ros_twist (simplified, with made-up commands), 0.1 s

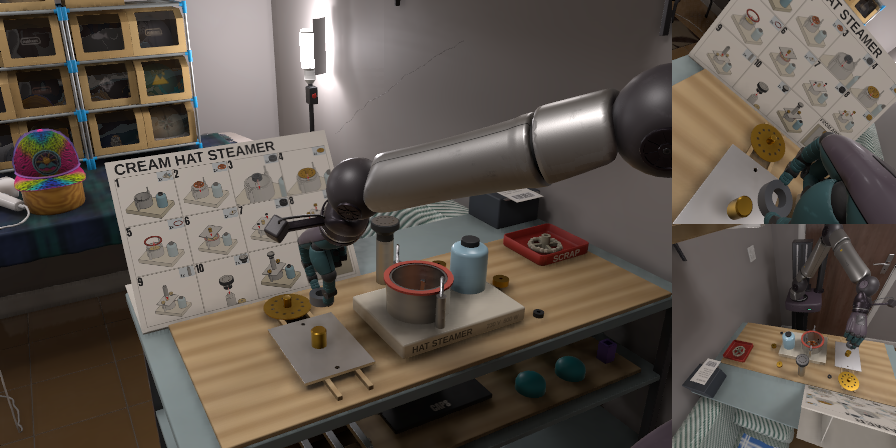R 560 292 117, 2 -7 -100, 100 -9 3, 17, tips 15 25 124, 15 71 125, 6 44 63, -10 41 57, -22 41 52. Base. Camera -161 690 586, 79 -47 -40, -52 -85 -2

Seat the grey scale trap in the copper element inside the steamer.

twist: {linear: {x: -0.023, y: -0.237, z: 0.053}, angular: {x: 0.00, y: 0.00, z: 0.00}}
gripper: {position: 0.002}
thumb: {thumb_x: 0.000, thumb_y: 0.000, thumb_z: 0.000}
index: {index_x: 0.000, index_y: 0.000, index_z: 0.000}
middle: {middle_x: 0.000, middle_y: 0.000, middle_z: 0.000}
ring: {ring_x: 0.000, ring_y: 0.000, ring_z: 0.000}
little: {little_x: 0.000, little_y: 0.000, little_z: 0.000}
cmd_vel: {linear: {x: 0.000, y: 0.000}, angular: {z: 0.00}}
